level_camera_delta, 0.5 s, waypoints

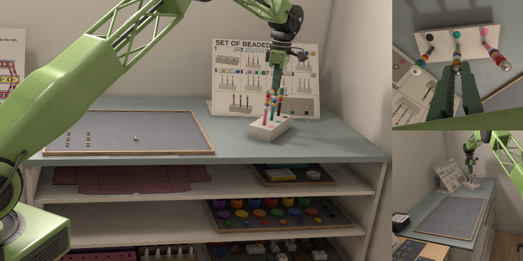R 301 425 1575, 0 100 0, -36 0 -93, 12. Base. Camera 579, 3 35 94, 100 -8 0

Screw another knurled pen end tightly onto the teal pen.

R501500500500594499497 B500500500
